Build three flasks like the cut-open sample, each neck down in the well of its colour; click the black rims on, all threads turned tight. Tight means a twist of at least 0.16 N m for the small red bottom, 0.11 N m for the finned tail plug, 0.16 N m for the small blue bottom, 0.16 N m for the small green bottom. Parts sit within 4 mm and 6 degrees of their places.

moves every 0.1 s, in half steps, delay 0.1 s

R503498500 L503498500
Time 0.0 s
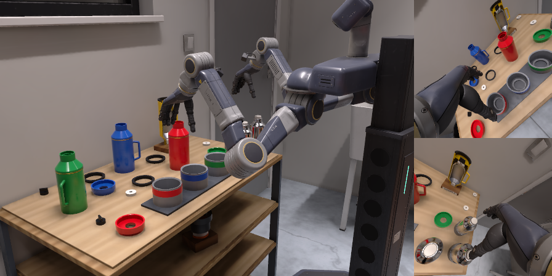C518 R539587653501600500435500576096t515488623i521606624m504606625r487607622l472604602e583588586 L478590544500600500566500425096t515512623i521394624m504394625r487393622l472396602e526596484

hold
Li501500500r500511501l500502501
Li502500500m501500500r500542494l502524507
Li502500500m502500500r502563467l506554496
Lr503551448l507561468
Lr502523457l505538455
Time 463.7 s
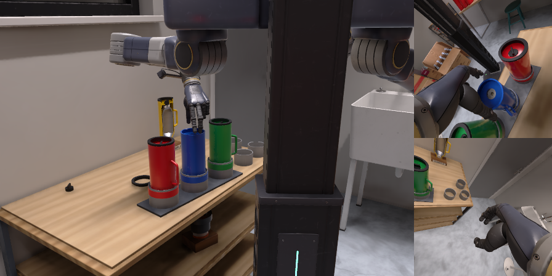C518 R600569572500600500478500597044t515517624i524576625m506576625r490540566l478539559e660558507 L487596563499600500470499595096t515512623i524394624m507394625r490460566l479461560e441528530

L501498498502500501500t500497501i500501500m500501500
L501490498507494505500t500486501i500509501m500510500
L502482497512486511500t500484501i500513501m500513500e491474489
L502478497517480514500i500514500m500512500
L501474498520476517500t500489500i500512500m500512500
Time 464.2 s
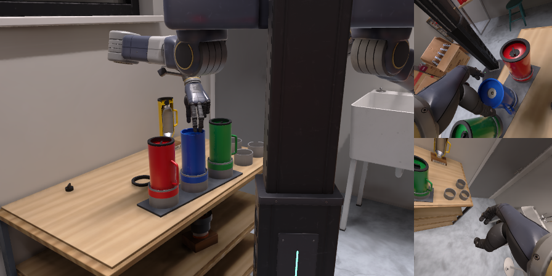C518 R600569572500600500478500597044t515517624i524576625m506576625r490540566l478539559e660559507 L487594564495600505465494594082t515500625i524403625m506403625r490460566l479461560e440525528

L500472497520474517500t500486500i500512500m500512500
L498472496520474514500t500486500i500513500m500512500
L495472497520472514500t500488500i500512500m500512500
L491474496520472514500t500491500i500512500m500512500
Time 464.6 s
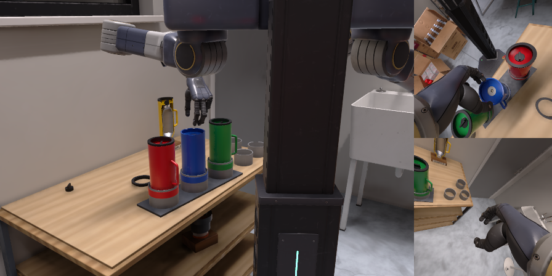C518 R600569572500600500478500597044t515517624i524576625m506576625r490540566l478539559e660559507 L486588564481597518450475583051t515485625i524419625m506418625r490460566l479461560e436519524

L487476494519472511500t500491500i500510500m500512500e482486470
L482480494520472509500t500496499i500503499m500502499e478494465
L476486493519470508500t502479494i499511497m499510497r500500498l500499498e479492463
L471490492519470508500t500498500i500501500m500502500r500500501l501500500
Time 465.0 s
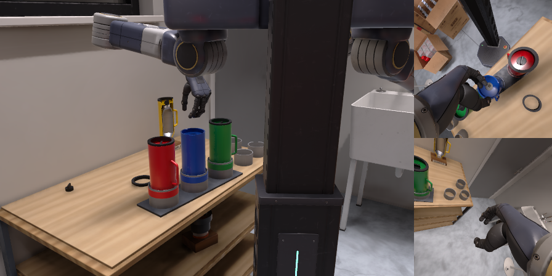C518 R600569572500600500478500597044t515517624i524576625m506576625r490540566l478539559e660558507 L483583564467591527437458565028t515474624i524432625m506431625r490460566l479461560e432514517

L466496493520470507500t501483494i499509498m500510497r500500499l500500499
L463502493518468506500t499508503i501497502m500499502r500500501l500500501
L461506492517468504500t501491498i500505499m500505499r500500499l500500499
L460512494518470503500t499511503i501495501m500496502r500500501l500500501e485496455
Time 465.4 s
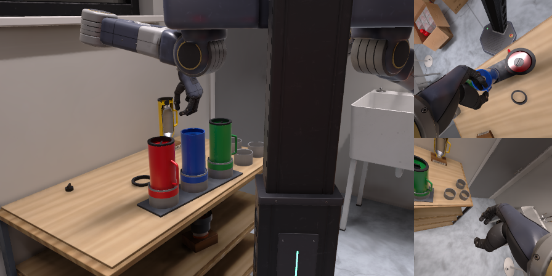C518 R600569572500600500478500597044t515517624i524576625m506576625r490540566l478539559e660558507 L475582563456585530426447541009t516462621i523438624m506438623r490460565l479461559e428512507

L457516494519470501500i500497501
L455518495519468501500t499510502
L452520495517468500500
L450522494516468499500
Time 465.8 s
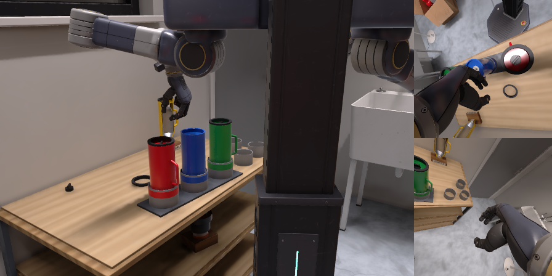C518 R600569572500600500478500597044t515517624i524576625m506576625r490540566l478539559e660559507 L465585562447580530420442514022t515471624i524434625m506434625r490460566l478461560e424513496

L446526496517468497500e490512451
L443528497517468497500
L442528496517468497500e496516458
L441530497516466494500e498512462
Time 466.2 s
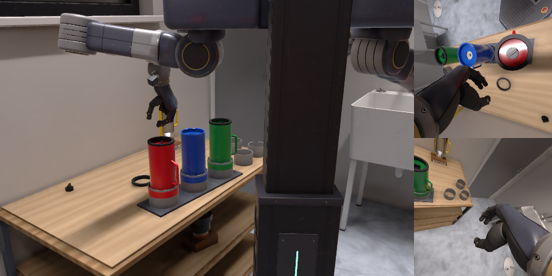C518 R600569572500600500478500597044t515517624i524576625m506576625r490540566l478539559e660558507 L453591562442577525419443487024t515473624i524434626m506434625r490460566l478461560e422516485

L440532499516466494500e498520464
L440532499515468493500e498530464
L441532500516468492500
L441532500516468492500
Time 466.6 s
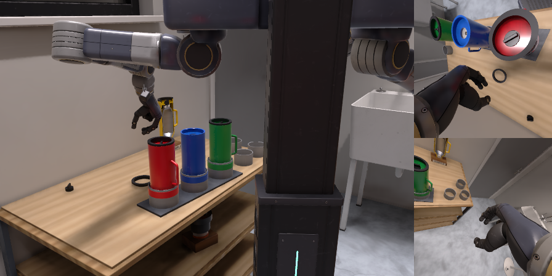C518 R600569572500600500478500597044t515517624i524576625m506576625r490540566l478539559e660559507 L439598562440578519423450460024t515473624i524434626m506434625r490460566l478461560e421521476

L444530499515468493500
L446528501513468492500
L447528502514468490500
L450528501515468489500e504530483
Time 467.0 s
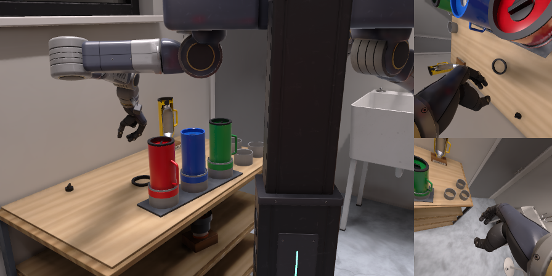C518 R600569572500600500478500597044t515517624i524576625m506576625r490540566l478539559e660559507 L427604562441579513432460439024t515473624i524434626m506434625r490460566l478461560e422529469

L453526501513468489500e505530486
L457522499513470489500e506532492
L474512499509482494500e504520491
hold
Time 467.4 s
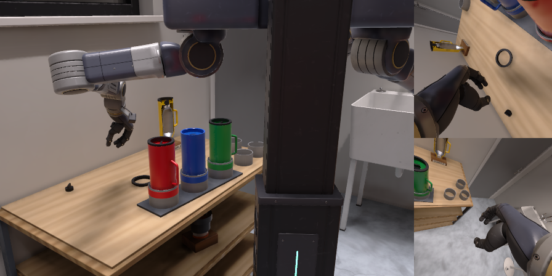C518 R600569572500600500478500597044t515517624i524576625m506576625r490540566l478539559e660558507 L415612562446584507448474419024t515473624i524434626m506434625r490460566l478461560e423537466

hold
hold
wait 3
L504498498
hold
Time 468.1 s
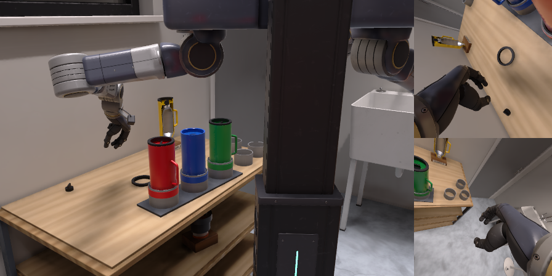C518 R600569572500600500478500597044t515517624i524576625m506576625r490540566l478539559e660559507 L414612562446584507450475417024t515473624i524434626m506434625r490460566l478461560e423537465

hold
L501498498
hold
L491504499502492497500
L473514500509480491500
L463520501511470488500
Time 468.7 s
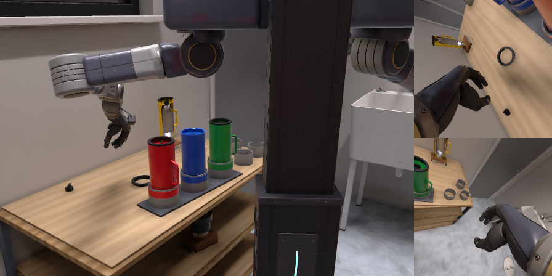C518 R600569572500600500478500597044t515517624i524576625m506576625r490540566l478539559e660558507 L414613563447585506452476416024t515473624i524434626m506434625r490460566l478461560e423538465

L461520499511468488500
L463518501512468486500
L464518502512468486500
L467518501511468488500
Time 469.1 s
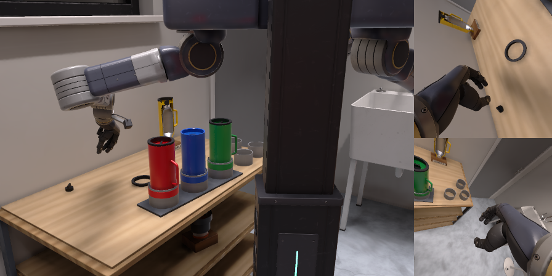C518 R600569572500600500478500597044t515517624i524576625m506576625r490540566l478539559e660559507 L405618563455589502471488405024t515473624i524434626m506434625r490460566l478461560e425545464

L467516501511468488500
L467516501509468487500e505522506
L470514501509466487500e506520509
L471514499511466488500e507522507
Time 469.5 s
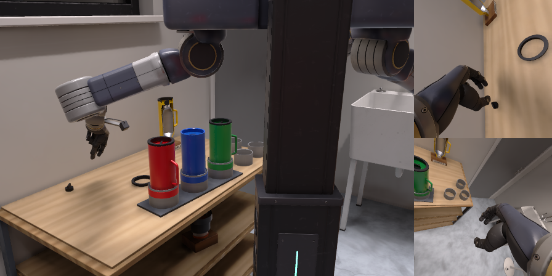C518 R600569572500600500478500597044t515517624i524576625m506576625r490540566l478539559e660559507 L398622563465594499495497400024t515473624i524434626m506434625r490460566l478461560e426551465

L471514499511468488500
L473514500509468487500
L474514499508468489500
L474514499508466489500
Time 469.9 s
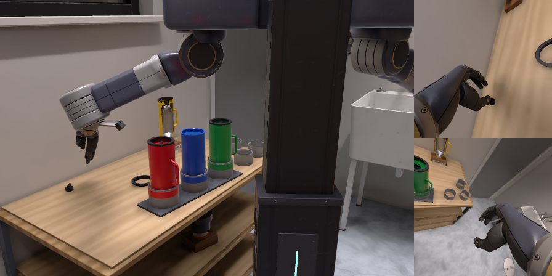C518 R600569572500600500478500597044t515517624i524576625m506576625r490540566l478539559e660559507 L392625564474596498518503402024t515473624i524434626m506434625r490460566l478461560e428556466

L474514499508466489500
L477514498506466487500
L477512498505466489500
L477512498507466490500
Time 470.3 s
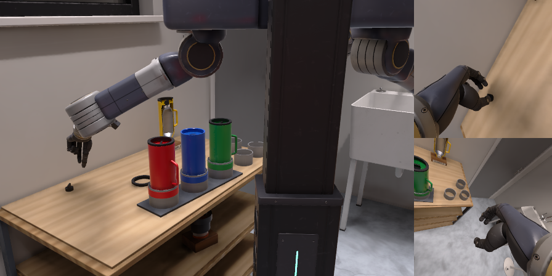C518 R600569572500600500478500597044t515517624i524576625m506576625r490540566l478539559e660559507 L386630564486599498546505412024t515473624i524434626m506434625r490460566l478461560e430562469

L478514497506466492500e503512520
L480514498504466491500e501508526
L480510498506464492500e504510525
L481512496505464493500
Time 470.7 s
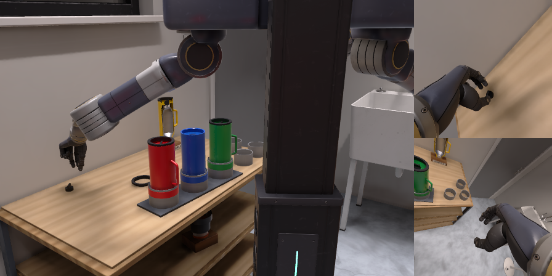C518 R600569572500600500478500597044t515517624i524576625m506576625r490540566l478539559e660559507 L381633564494600499568504427024t515473624i524434626m506434625r490460566l478461560e431565474

L481514496502464494500
L482512497502464494500
L482512497503464495500
L485512497502464497500
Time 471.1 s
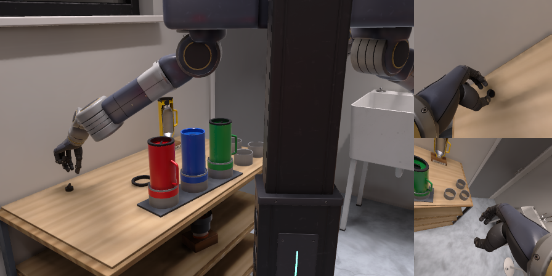C518 R600569572500600500478500597044t515517624i524576625m506576625r490540566l478539559e660558507 L377636564499600501586501449024t515473624i524434626m506434625r490460566l478461560e433567480

L486514495500464497500
L488514496498464499500e500496542
L490514497498464499500e500494544
L491512496497466500500e506496543
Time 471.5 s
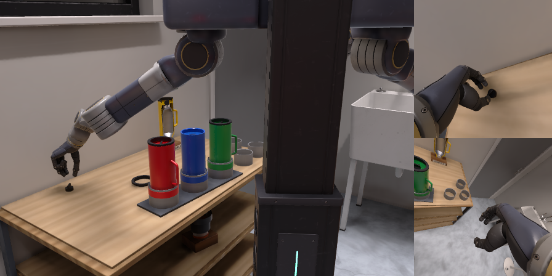C518 R600569572500600500478500597044t515517624i524576625m506576625r490540566l478539559e660559507 L373640563501600501597499475024t515473624i524434626m506434625r490460566l478461560e433567487

L495510497497470500500e508496540
L498506496499480502500
L501502496499492502500
L502498497
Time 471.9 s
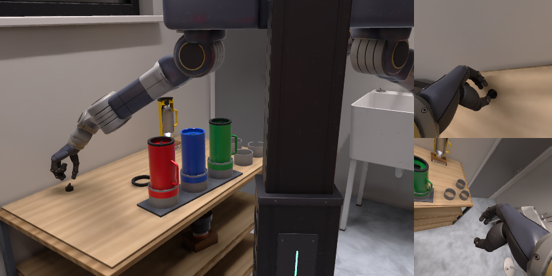C518 R600569572500600500478500597044t515517624i524576625m506576625r490540566l478539559e660559507 L371643563501600500600499497024t515473624i524434626m506434625r490460566l478461560e434567495

hold
hold
L500516500
L500534500
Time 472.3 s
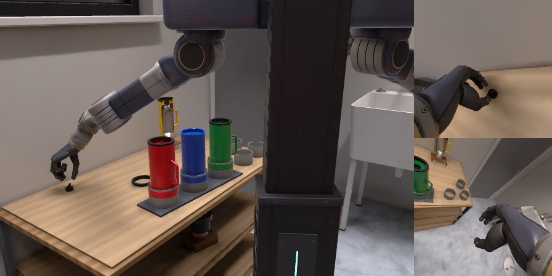C518 R600569572500600500478500597044t515517624i524576625m506576625r490540566l478539559e660559507 L371643563501600500600499497024t515473624i524434626m506434625r490460566l478461560e435567495

L502536501
L501528498
L502514497
hold
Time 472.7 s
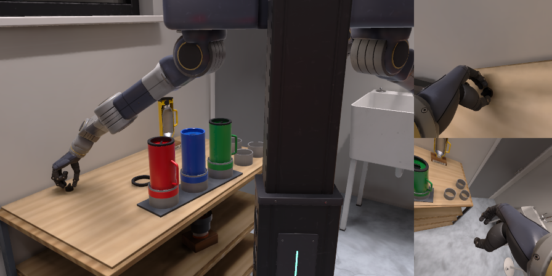C518 R600569572500600500478500597044t515517624i524576625m506576625r490540566l478539559e660559507 L371651563501600500600499497024t515473624i524434626m506434625r490460566l478461560e437569500

hold
hold
Lt500495500i500505500m500504500
Li500506500
Lt500495500i500506500m500505500
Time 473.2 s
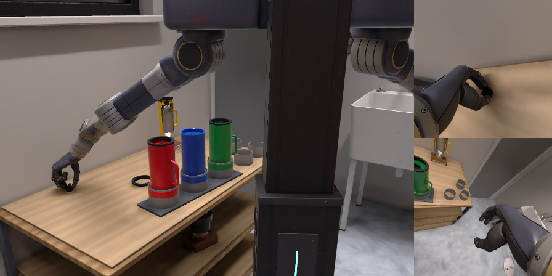C518 R600569572500600500478500597044t515517624i524576625m506576625r490540566l478539559e660559507 L371651563501600500600499497019t515471624i524436626m506436625r490460566l478461560e437569500

Lt500496500i500506500m500505500
Lt500496500i500506500m500505500
Lt500501500i500507500m500499500
Li500507499m500499499
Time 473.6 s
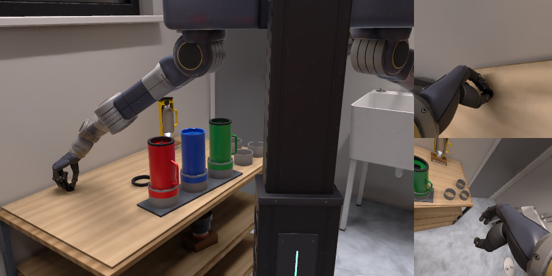C518 R600569572500600500478500597044t515517624i524576625m506576625r490540566l478539559e660559507 L371651563501600500600499497012t515468625i524442626m506439626r490460566l478461560e437569500

Lt500492498i499504498m500504498
Lt502481494i498507496m500509497r500500497l501500497
Lt502480494m500509497
Lt503485496i498507497m500504499r500500497
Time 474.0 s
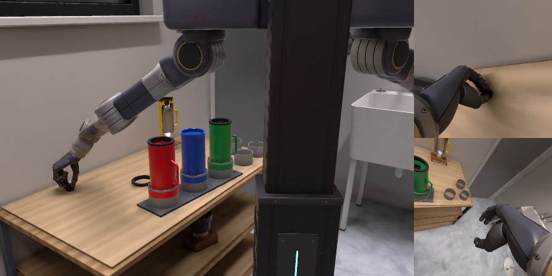C518 R600569572500600500478500597044t515517624i524576625m506576625r490540566l478539559e660559507 L371651563501600500600499497007t513466624i524443626m506445623r490460565l479461558e437569500

Lt503484495i498510497m499503499r500500497l501499497
Lt504481493i497511496m499504498r500500497
Lt504480492i497512495m499505497r500500497
L503496500r500500497l500500498
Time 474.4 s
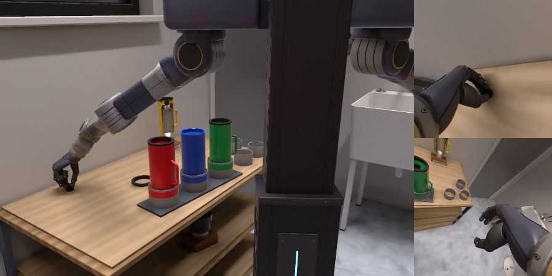C518 R600569572500600500478500597044t515517624i524576625m506576625r490540566l478539559e660559507 L371651563501600500600499497006t513466624i525443626m506445624r490460561l479460555e437569500

L508484499501504496500t504480493m500505498l500500498
L517468497500510490500r500499497l500500498
L536454494499516484500l500499498
L556448493498524482500e486496441
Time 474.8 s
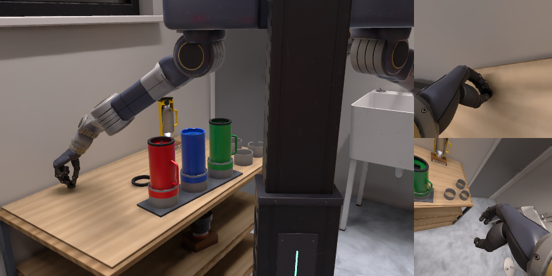C518 R600569572500600500478500597044t515517624i524576625m506576625r490540566l478539559e660559507 L374646563506600499600494492006t513465624i524443626m506445623r491459558l479460552e436568497

L572444492502530484500t504479492i497513495m500506497r499499499e488498435
L581442494502532487500t504476490i497514494l500499499e493500434
L585442494504532491500t505474489i496515494m499508496r499499499e500504441
L587444495505532493500t505472488i496516494r500498499e504504446
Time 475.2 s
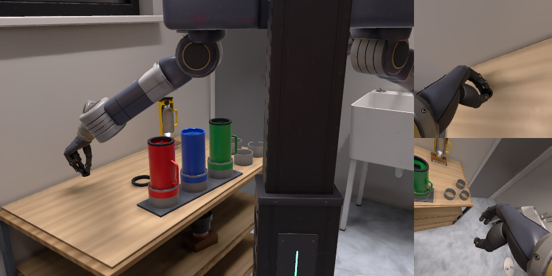C518 R600569572500600500478500597044t515517624i524576625m506576625r490540566l478539559e660559507 L390634561516599497594484470006t513465624i525443626m507445623r490458556l478458551e433568482

L588444497504530498500i496516493e505504455
L591446496504528501500m500508496e506504460
L593446497506526502500e504500466
L592448499505526503500
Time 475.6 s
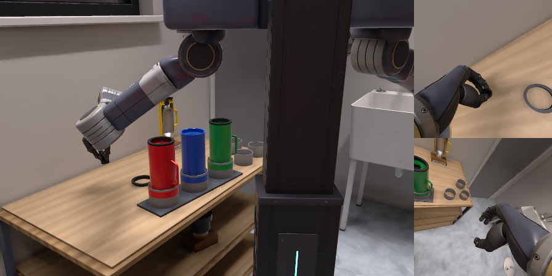C518 R600569572500600500478500597044t515517624i524576625m506576625r490540566l478539559e660559507 L410622561515599498585486450006t513465624i523443626m506446623r490457556l478458551e435569471

L592450499504524505500
L592450499503522507500
L593450500503522507500e494492501
L593452500503520507500e491490509
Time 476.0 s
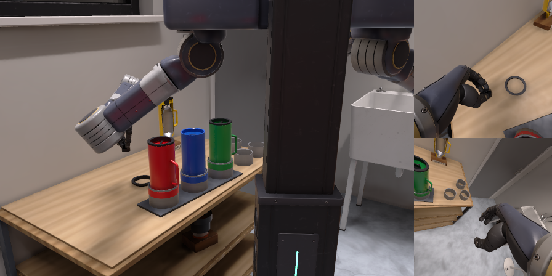C518 R600569572500600500478500597044t515517624i524576625m506576625r490540566l478539559e660559507 L427612561510599498577491436006t513465624i523443626m506446623r490457556l478458551e436570466

L592454499503516507500e492494521
L592456502501514506500e490496535
L594456503501514506500e490496549
L594458503502512504500e492496560
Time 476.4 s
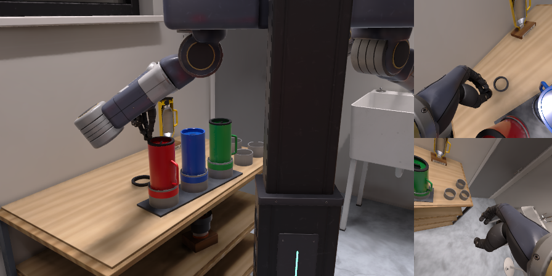C518 R600569572500600500478500597044t515517624i524576625m506576625r490540566l478539559e660558507 L447602561505600499568496427006t513465624i523443626m506446623r490457556l478458551e434568470

L594460503500510503500e496496575
L594464503499508504500e502496590
L595470504500506503500e513498600
L594478506500504503500e522500604
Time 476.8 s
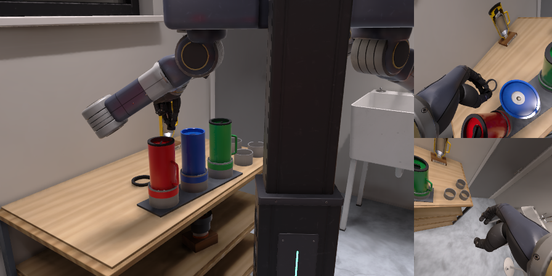C518 R600569572500600500478500597044t515517624i524576625m506576625r490540566l478539559e660558507 L471592562501600500562500421006t513465624i523443626m506446623r490457556l478458551e433567487

L580496505e526504585
L559514503500502500500
L532514500t505476490i498515494m499506497
L510504497t504480492i498512495m499504498
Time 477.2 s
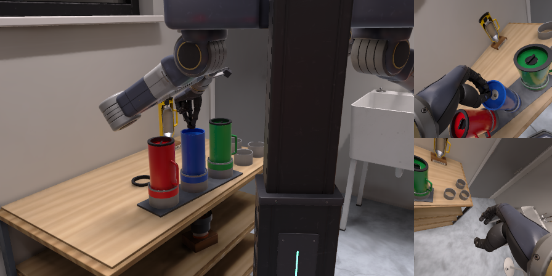C518 R600569572500600500478500597044t515517624i524576625m506576625r490540566l478539559e660558507 L487592563500600500560500420006t513465624i523443626m506446623r490457556l478458551e439568504

hold
hold
Lt504483494i498513495m500506498
hold
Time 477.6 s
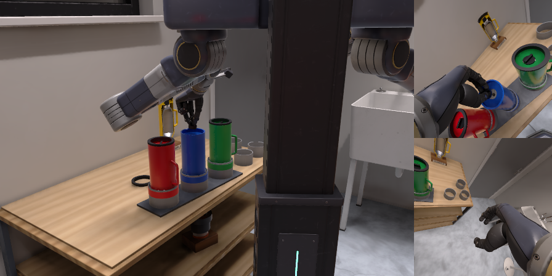C518 R600569572500600500478500597044t515517624i524576625m506576625r490540566l478539559e660558507 L487592563500600500560500420002t514462623i523443626m505446623r490457556l478458551e439569505

L498500499
hold
Lt503483494i498509497m500507497
hold
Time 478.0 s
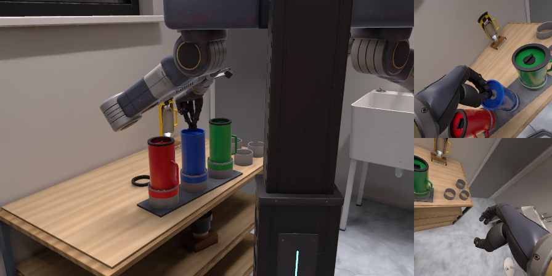C518 R600569572500600500478500597044t515517624i524576625m506576625r490540566l478539559e660558507 L487592563500600500560500420001t514462623i524446625m506446624r490457556l478458551e439569505

hold
hold
L497516500
L494530501
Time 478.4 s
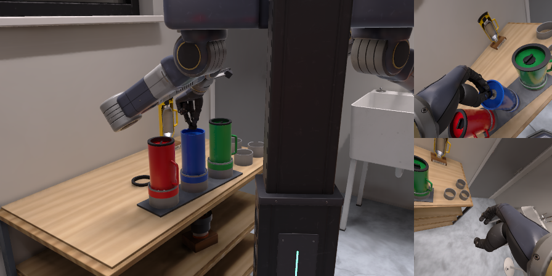C518 R600569572500600500478500597044t515517624i524576625m506576625r490540566l478539559e660558507 L487592563500600500560500420001t514462624i524446625m506446624r490457556l478458551e439569505

L497530498
L500524497
L501518498
L501512498500508500500
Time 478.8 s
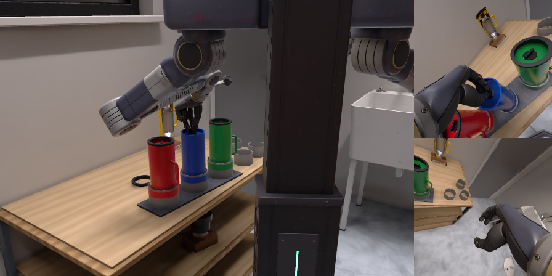C518 R600569572500600500478500597044t515517624i524576625m506576625r490540566l478539559e660558507 L486599564500600501560501420001t514462624i524446625m506446623r490457556l478458551e439571501

L500512497498546499500t503480492i497510496m499508496e465472453
L498510499498586499500t503477490i497512495m499509496e441446417
L496510495498604499500t504475489i496513495m499510495e442430405
L496510495498606499500e451420421
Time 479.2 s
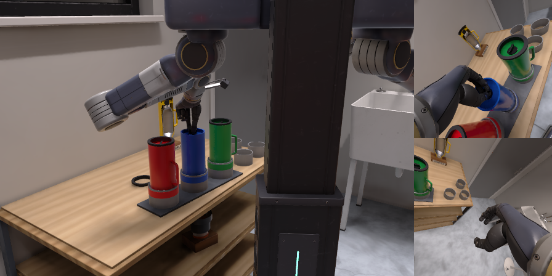C518 R601569572500600500478500597044t515517624i524576625m506576625r490540566l478539559e660559507 L487599564499600500530500405001t514462624i524447625m506447623r490457556l478458551e433565492

L495510497498596499500e463418452
L495510497498586499500i497513494
L494510498501580498500
L493510500501578498500
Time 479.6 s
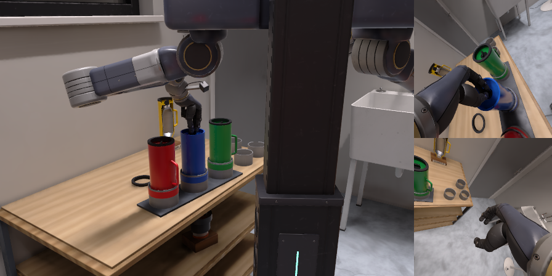C518 R600569572500600500478500597044t515517624i524576625m506576625r490540566l478539559e660559507 L487599563499600499451499413000t514462624i523446626m505447623r490457556l478458551e424547482

L493508500500576500500
L494508501500582500500
L496508502500592500500
L494508501500598500500
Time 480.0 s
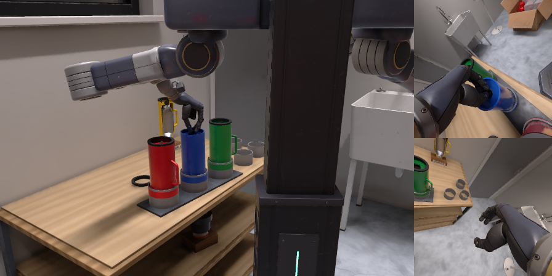C518 R600569572500600500478500597044t515517624i524576625m506576625r490540566l478539559e660559507 L487599563499600500410499456000t514462624i524446626m505447623r490457556l478458551e423544487

L496508502500604500500t502476489e521500591
L497508500500608500500e529488601
L497508500500610500500e537486603
L497508500500610500500e546486601
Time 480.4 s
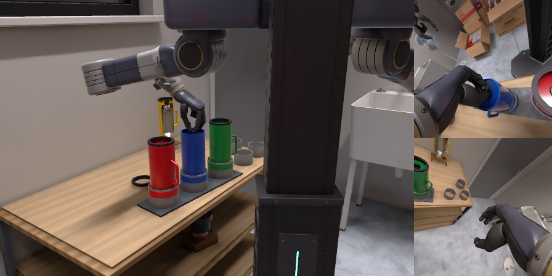C518 R600569572500600500478500597044t515517624i524576625m506576625r490540566l478539559e660558507 L486599563500600500406500533000t514461623i524446626m505447623r490457556l478458551e428544505

L499508502502608501500e550480595
L499508502502608501500e551474583
L500508500500610500500e552440579
L500508500500592500500e549436566
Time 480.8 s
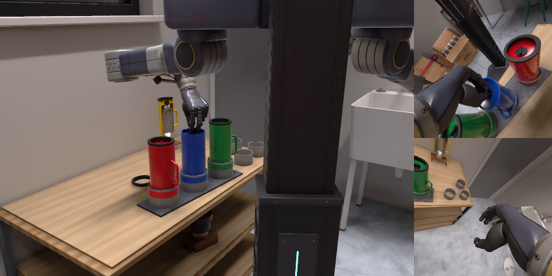C518 R600569572500600500478500597044t515517624i524576625m506576625r490540566l478539559e660558507 L486599563500600501460499592000t514461623i524446625m505447623r490457556l478458551e438539525

L499508502500548500500e527470531
L500508500500516500500e510494510
hold
hold
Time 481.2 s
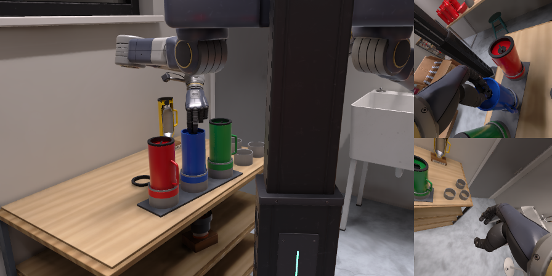C518 R600569572500600500478500597044t515517624i524576625m506576625r490540566l478539559e660558507 L486599564500600500492500600000t514461623i524446625m505447623r490457556l478458551e444530533

hold
Le500524497
Le501536498
Lt501483493i498509496m500508496e501538496
